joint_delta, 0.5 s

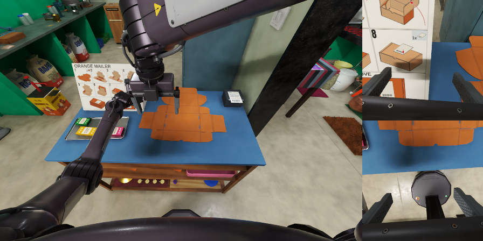R joints 154 -10 -133 93 -26 60 -156, 437 77 1154, 0 0 -100, 0 -100 0, 110. L joints 36 16 -13 61 -15 -38 23, 789 274 918, 82 -1 -58, -6 -100 -6, 110. Torso joints 758. Base. Head 0 50. Camera 133 2 1464, 64 0 -77, 0 -100 0

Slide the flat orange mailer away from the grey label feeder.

R500500500499500501500500 L510413520466541419447500 B500500500
